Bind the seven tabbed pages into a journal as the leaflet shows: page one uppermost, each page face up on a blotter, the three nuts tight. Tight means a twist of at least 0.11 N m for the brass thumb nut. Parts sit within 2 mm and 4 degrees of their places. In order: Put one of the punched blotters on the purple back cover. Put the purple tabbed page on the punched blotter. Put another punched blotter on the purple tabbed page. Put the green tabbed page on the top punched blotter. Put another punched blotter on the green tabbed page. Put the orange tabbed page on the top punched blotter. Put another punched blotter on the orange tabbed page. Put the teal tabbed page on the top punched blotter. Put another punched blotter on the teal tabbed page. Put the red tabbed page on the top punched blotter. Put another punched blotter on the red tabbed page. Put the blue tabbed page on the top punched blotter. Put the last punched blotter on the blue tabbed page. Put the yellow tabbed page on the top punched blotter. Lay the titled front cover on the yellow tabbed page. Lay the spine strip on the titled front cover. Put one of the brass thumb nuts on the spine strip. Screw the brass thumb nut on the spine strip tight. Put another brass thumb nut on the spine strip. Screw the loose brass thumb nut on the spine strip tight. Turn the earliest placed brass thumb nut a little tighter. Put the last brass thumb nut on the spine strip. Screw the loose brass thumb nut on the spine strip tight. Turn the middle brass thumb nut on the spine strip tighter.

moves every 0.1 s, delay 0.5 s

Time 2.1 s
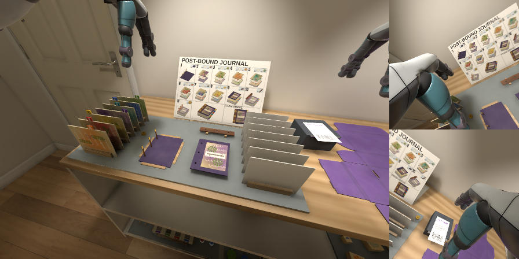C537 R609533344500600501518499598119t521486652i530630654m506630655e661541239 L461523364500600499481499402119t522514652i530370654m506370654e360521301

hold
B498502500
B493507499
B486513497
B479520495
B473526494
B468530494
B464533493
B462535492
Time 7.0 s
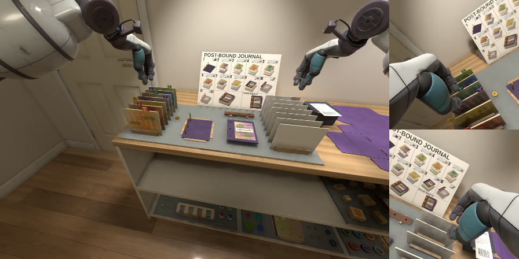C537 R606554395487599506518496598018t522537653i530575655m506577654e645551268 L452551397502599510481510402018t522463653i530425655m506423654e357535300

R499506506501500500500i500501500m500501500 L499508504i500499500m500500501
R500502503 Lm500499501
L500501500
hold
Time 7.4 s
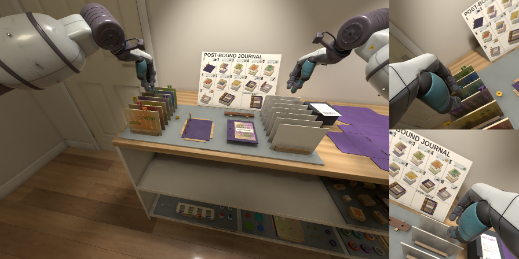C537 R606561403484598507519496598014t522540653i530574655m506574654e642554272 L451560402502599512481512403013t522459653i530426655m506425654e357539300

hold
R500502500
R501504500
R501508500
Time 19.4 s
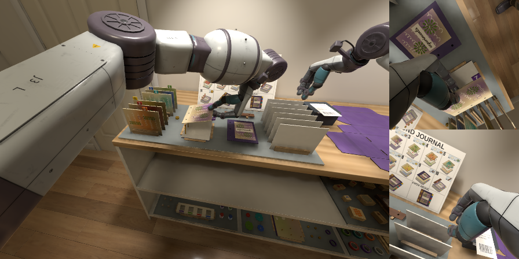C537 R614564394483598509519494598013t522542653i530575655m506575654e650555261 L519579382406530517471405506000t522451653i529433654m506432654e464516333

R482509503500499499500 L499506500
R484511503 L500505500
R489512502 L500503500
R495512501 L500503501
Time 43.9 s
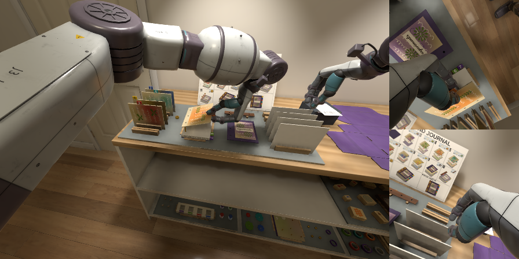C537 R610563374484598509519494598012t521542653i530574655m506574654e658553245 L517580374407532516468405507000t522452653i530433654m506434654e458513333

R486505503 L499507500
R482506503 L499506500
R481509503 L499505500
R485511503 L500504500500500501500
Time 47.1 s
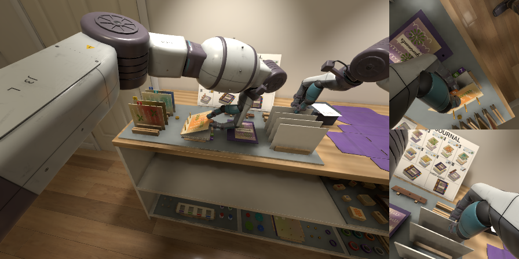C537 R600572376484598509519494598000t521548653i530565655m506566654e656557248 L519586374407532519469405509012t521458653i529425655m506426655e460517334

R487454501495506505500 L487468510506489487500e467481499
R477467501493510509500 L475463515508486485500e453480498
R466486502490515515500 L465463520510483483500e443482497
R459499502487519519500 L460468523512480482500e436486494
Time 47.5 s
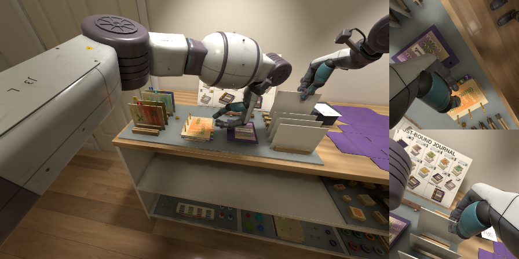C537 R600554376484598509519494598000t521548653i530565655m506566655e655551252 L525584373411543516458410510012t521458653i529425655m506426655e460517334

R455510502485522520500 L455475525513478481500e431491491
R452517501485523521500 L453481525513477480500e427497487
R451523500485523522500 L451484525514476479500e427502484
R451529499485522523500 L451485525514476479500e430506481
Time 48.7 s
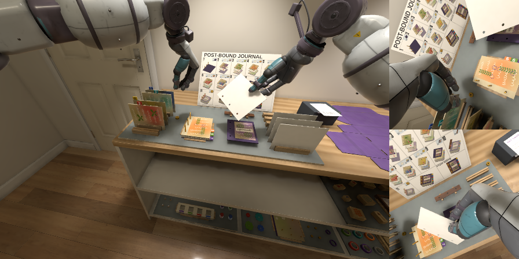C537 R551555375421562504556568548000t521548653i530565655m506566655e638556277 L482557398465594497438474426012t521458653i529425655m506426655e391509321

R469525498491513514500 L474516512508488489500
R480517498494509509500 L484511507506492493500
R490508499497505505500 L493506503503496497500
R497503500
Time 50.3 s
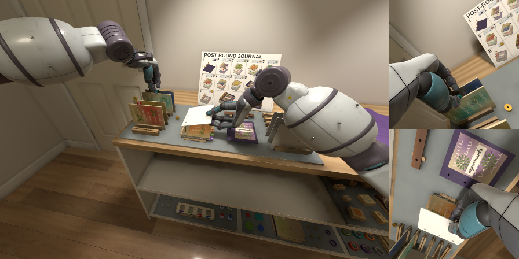C537 R516580375411529535529596494000t522548653i530565655m506566654e626583280 L454565413505598520482520404012t521458653i529425655m506426655e358526300

R500502499 L500509500e501499501
R500503498 L500506500
R500504499
R500505500
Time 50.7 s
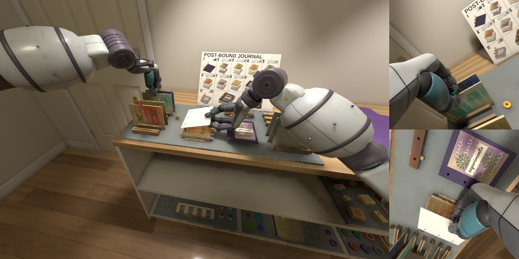C537 R515582375411530535529595494000t522548653i530565655m506566654e625583280 L454571413505598520482520404012t521458653i529425655m506426655e358528300

hold
hold
hold
Rt501507498i500495498m500498499 Lt500497500i500504500m500504500
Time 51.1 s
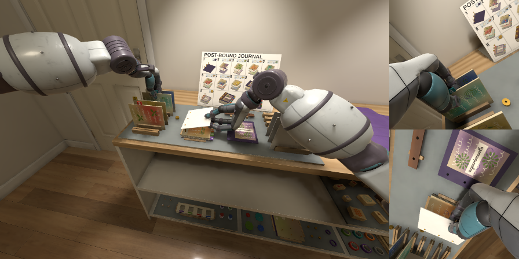C537 R515583375411530535529595494000t522548653i530565655m506566654e625584280 L454574413505598520482520404012t521458653i529425655m506426655e358528300

Rt500501500i500499500m500499500 Lt500495500i500506500m500505500
Rt500499500i500501500m500501500 Li500506500m500505500
Rm500501500 Lt500496500i500507500m500505500
Rt500500499i500501500m500502500 Lt500496500i500506500m500505500
Rt500499500i500501500 Lt500500499i500502499m500501500
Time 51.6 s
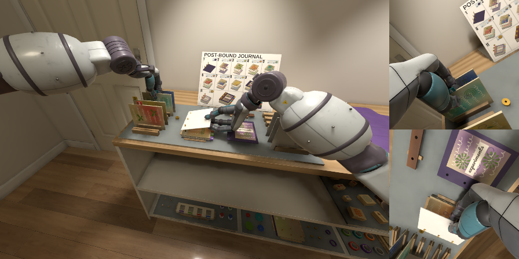C537 R515585375411530535529595494000t522548653i530565655m506566654e625584280 L454574413505598520482520404012t521458653i529425655m506426655e358528300

Rt500495500i500505500m500505500 Lt501495498i500504498m500501499
Rt500494500i500511500m500506500 Lt501490496i500506497m500502498
Ri500507500 Lt501487496i500508497m500503498
Rt500499500
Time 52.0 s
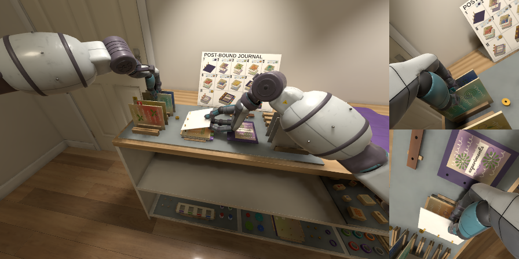C537 R515585375411530535529595494000t521546654i530566655m506567655e625584280 L454574413505598520482520404002t521454653i529431655m506431655e358528300

Ri500499499
hold
R502500500 L500498500
R504500500500500498500 L500495500
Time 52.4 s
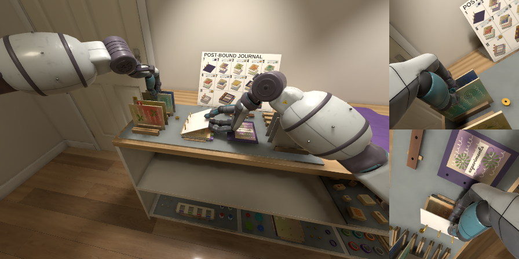C537 R515585375411530535529595494009t521542653i530571655m506572655e625584280 L454574413505598520482520404000t522453653i530434655m506433654e358528300

R508499499499500496500 L500488500
R513499497499500495500 L500479500
R518498497499500493500 L500467500
R522496496499499491500 L500456500e503484500
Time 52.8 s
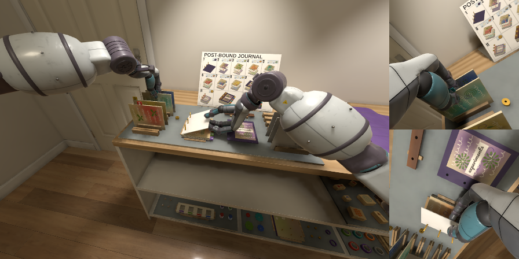C537 R515584375411530535529595494013t521541653i530574654m506574655e625584280 L454574413505598520482520404000t522452653i530434655m506433654e358528300

R526489496500496490500 L501448500e505480501
R531483496503492488500 L502444498499501501500e508478503
R536474497506488486500 L507450496497503504500e513478507
R541464497509483484500 L514458494495507508500e519475511
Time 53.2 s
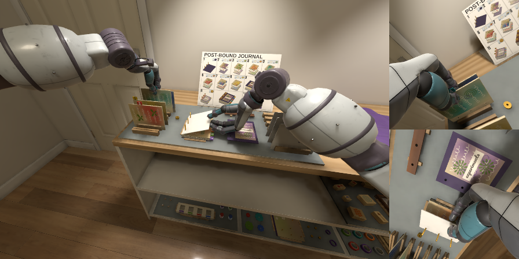C537 R519585374413535534535594493013t521541653i530574654m506574655e627582279 L454568413505598520482520404000t522452653i530434655m506433654e358527300

R544459497510479483500 L523474491492511512500e527475517
R547461497511477482500 L531488488489515516500e535476522
R548467497512477482500 L537499486487519520500e543477526
R549474497513476482500 L541505484485521522500e548480527
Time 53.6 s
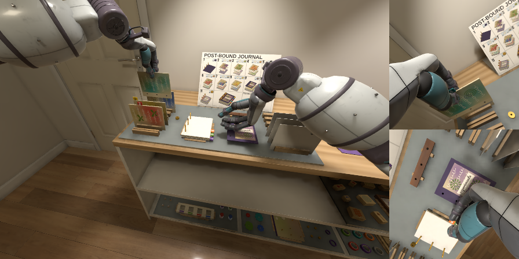C537 R531580373417548529549587499013t521541653i530574654m506574655e631575278 L454547413504598519481519404000t521452653i530434655m506432654e360520301

R550481496513475481500 L542507482485521522500e553480527
R551487495513474480500 L543508481485521522500e557482526
R551490494514474481500 L542509481485521522500e560484524
R551492494514474481500 L542511481485521523500e563488522
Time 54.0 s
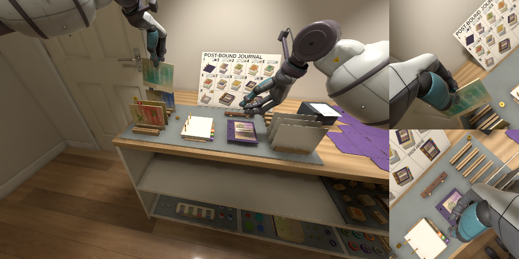C537 R550565371425564513565570529013t521541653i530574654m506574655e638561276 L464537408488599507461502408000t521452653i530434655m506432654e371510307

R551497494514474480500 L542517481485521523500e564493520
R550503493514473480500 L541524481485521522500e563499518
R547509493513475482500 L539533481485520521500e561505516
R542514493511478484500 L538542481486519521500e560513515
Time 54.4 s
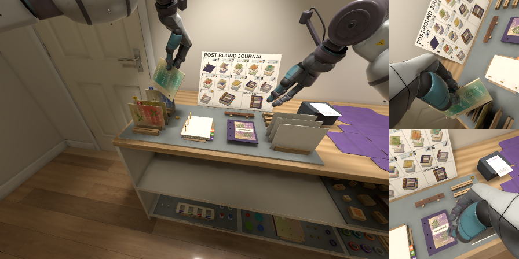C537 R572558368443582502564543564013t521541653i530574654m506574655e646552266 L480540399457590495440468427000t521452653i530434655m506432654e392502318

R534514495509483487500 L538549481486519520500e559519513
R524513496506488491500 L537553481486519520500e560524511
R513508498504493496500 L533550482487518519500e556523507
R505503499502497499500 L529543483489516516500e550521504
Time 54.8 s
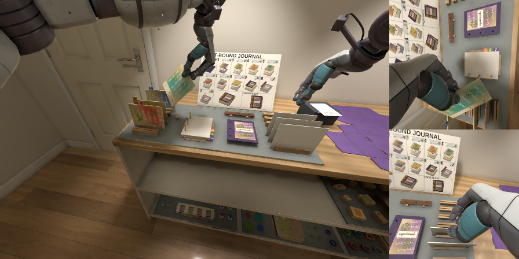C537 R594558366468595503541511591013t521541653i530574654m506574655e655550252 L495547391429571496437435457000t521452653i530434655m506432654e417498327

L522533486492512512500
L515523491495508508500
L507513495497505505500
L503506498
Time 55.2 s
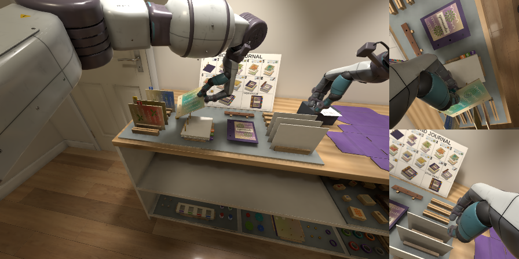C537 R608563364483598508520496598013t521541653i530574654m506574655e661552238 L510567383412547506453413489000t521452653i530434655m506432654e442506332

hold
hold
hold
R496502501 L498503500501500499500
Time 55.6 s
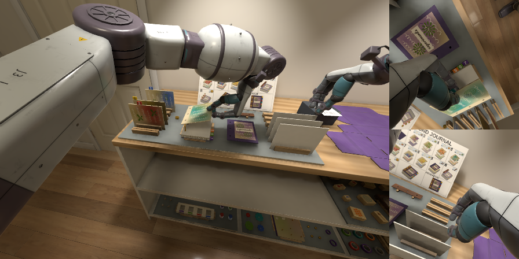C537 R609563364483598509519494598013t521541653i530574654m506574655e661552236 L518578379407533516467406505000t521452653i530434655m506433654e459514333

R492503502 L496507499502500498500
R486505503 L496508500502500499500
R482507504500500499500 L497507500
R482510504 L500505500
R484511503 L500504500
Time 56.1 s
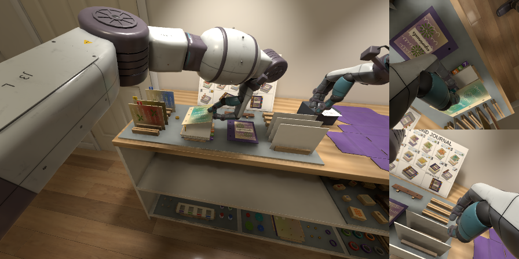C537 R609563364483598509519494598013t521541653i530574654m506574655e661552236 L519579379407533517468405506000t521452653i530434655m506433654e461515334

R490512501 L501503501
R495513500
R498512500 L501502499
R500510500 L500503498
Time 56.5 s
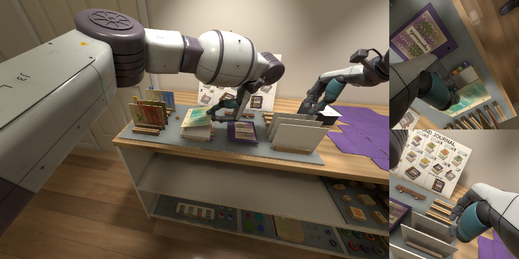C537 R604565365484598509519494598013t521541653i530574654m506574655e660553239 L517582379408533518467406504000t521452653i530434655m506433654e458516334

R500506500 L500504499
R500504500 L500504500
R500502500
hold
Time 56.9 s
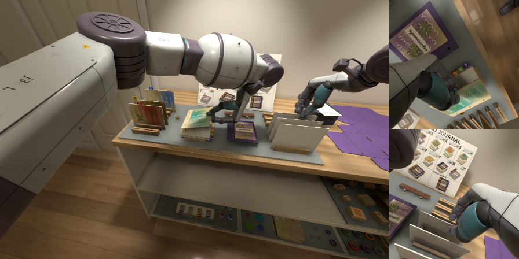C537 R599570366484598509519494598013t521541653i530574654m506574655e659555241 L517584379407533518467406504000t521452653i530434655m506432654e459517334

L500500500
hold
Rt500502500m500497500 Lt501492498i500506498
Rt500506500i500496501m500494500 Lt500497499i500502499m500501499
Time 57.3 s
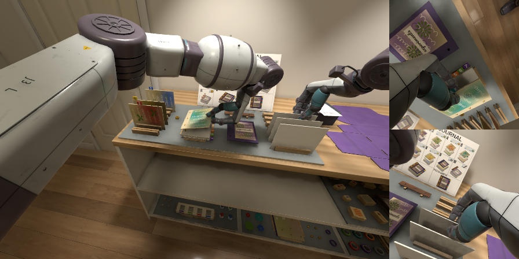C537 R598573366484598509519494598013t521541653i530574654m506574655e659556240 L517585378407533518467406504000t521452653i530434655m506433654e458517334

Lt500501500i500499500m500499500
Rt500505500i500495500m500494500
Rt500505499i500493499m500495499 Lt500501500i500499500m500499500
Rt500505500 Li500499500m500499500
Rt500504499i500497499m500498499 Lt500503500i500497500m500497500
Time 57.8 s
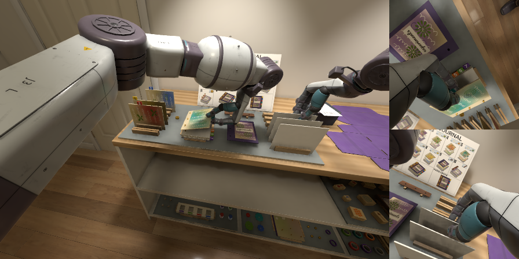C537 R599574366484598509519494598011t521542653i530574654m506573655e659556240 L517585379408533518467406504000t521452653i530434655m506433654e458518334

Rt501509497i499496498m500497498 Lt500505500i500494500m500495500
Rt501513495i499493497m500496497
Lt500502500
Rt501512496i500492497m500494498 L501500500
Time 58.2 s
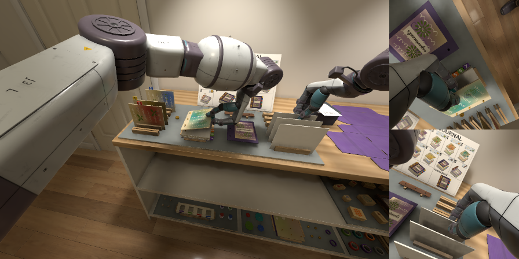C537 R599574366484598509519494598000t522547653i530568655m506567655e659556240 L517585379408533518467406504002t521454653i530432655m505431654e458518334

R500497500m500494498 L503500500500500499500
R500492500 L505500499500500498500
R500482500 L509499498499500496500
R500471500e499488506 L513499497499500494500e502498499
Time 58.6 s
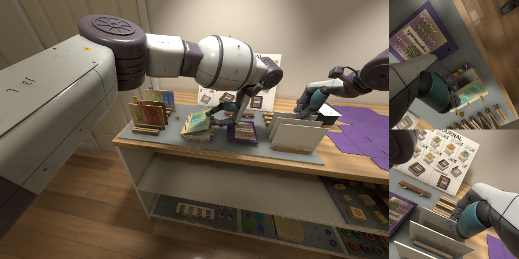C537 R599574366484598509519494598000t521549653i529567654m506567655e659556240 L517585379407533518467406504012t521458653i530426655m505426654e458518334

R500458500e498483510 L516498497499500493500
R499449500e496481514 L516495497500499491500
R497444501499501501500 L509488498501497490500
R494444502498503502500 L499478500503494489500
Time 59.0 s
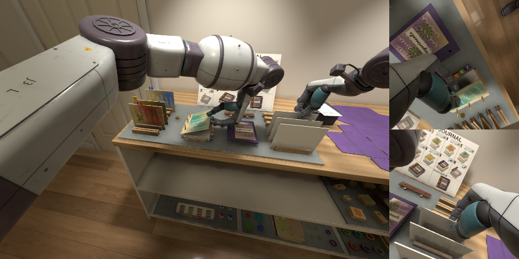C537 R599572366484598509519494598000t521549653i530567654m506567655e659556240 L519585378408535518465406504012t521458653i530426655m505426654e459518334

R486455502496506506500 L486470501505491487500
R477468503493510510500 L474463503507487486500e450478497
R467487505489515515500 L464463504509483484500
R459500507487519518500e482496531 L457466505510481483500
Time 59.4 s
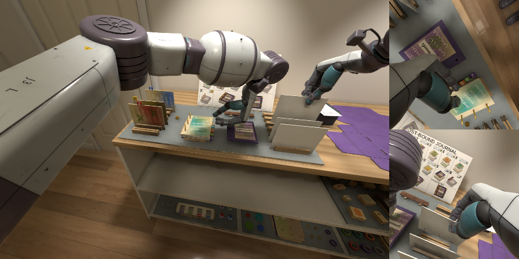C537 R598554366484598509519494598000t521549653i530567654m506566655e658550244 L526585377413546517454411504012t521458653i530426655m505426654e459518334

R455510508485522520500 L452473506512479481500
R452516507485523521500 L449479506512477480500
R452524506485523522500 L447485505512477480500e417503477
R453530506485523523500 L447485505513477479500e420505472
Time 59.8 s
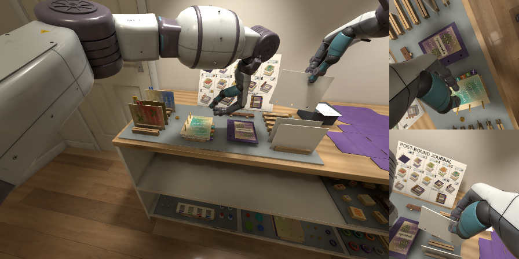C537 R591536367473596504530504595000t521549653i530567654m506566655e654543255 L519572377420560509439421489012t521458653i530426655m505426654e445511334

R453536505484523523500 L448486504513476479500e422509467
R452539505485523522500 L447487503513476480500e428512464
R451541504485522522500 L447489503513477480500e431516460
R452542504485522523500 L447493503513477480500e435520457
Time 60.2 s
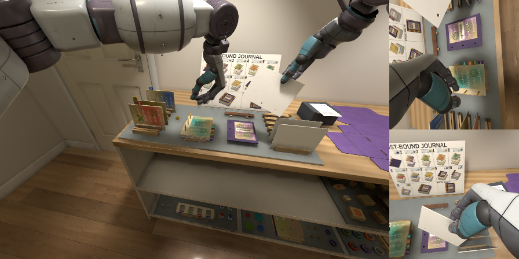C537 R571541369445584498552536578000t521549653i530567654m506566655e646544267 L500563379439579499429445456012t521458653i530426655m505426654e414507329

R452542503485523523500 L447501503513477480500e439525454
R452541503485523522500 L448508502513478480500e445530453
R455538503486521520500 L454515501511480482500e454529456
R460532502488518518500 L461518501510483485500e465525462
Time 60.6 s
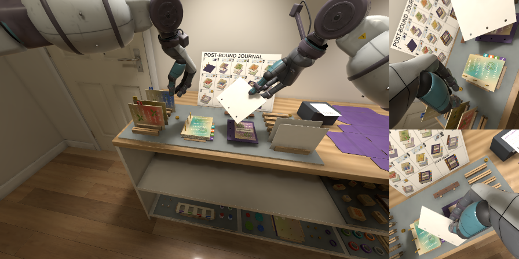C537 R550555372421562505556568548000t521549653i530567654m506566655e640555274 L479557381466594499438477425012t521458653i530426655m505426654e382510315

R471525501491513514500 L473517501507488490500e476518472
R481516501494509509500 L483511500504492494500
R492508501497505505500 L493505500502496497500
L498503500
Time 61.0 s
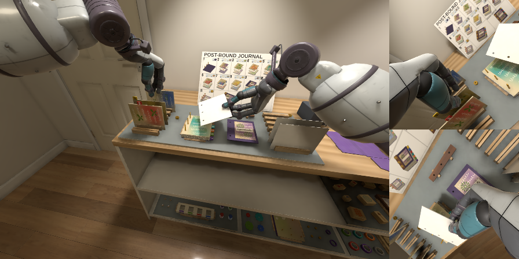C537 R529571374409536522540591514000t521549653i530567654m506566655e634571277 L459558382493599511464508407012t521458653i530426655m505426654e356520296

hold
R500500500
hold
hold
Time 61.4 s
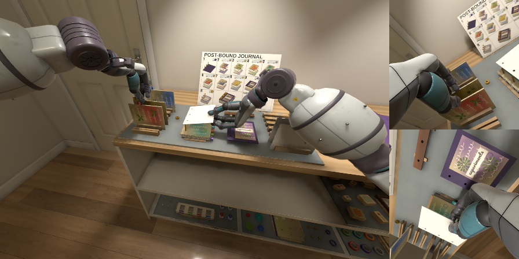C537 R517580375409523535524597497000t521549653i530567654m506566655e629582277 L449564383505598519482520404012t521458653i530426655m505426654e345528284

R496499501500499494500 L500502500
R493499501501499490500 L500504500
R493501501501499492500 L499507500
R497505501 L499510500
R501506501 L500513500
R501504500 L500515500
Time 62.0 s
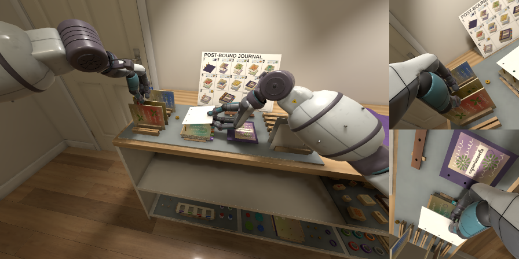C537 R517580375409523535523597497000t521549653i530567654m506566655e628583277 L449564383505598520482520404012t521458653i530426655m505426654e344529283

R501503500 L499514500
R500503500 L499512500
R500503500 L500509500
R500503499 L500506500
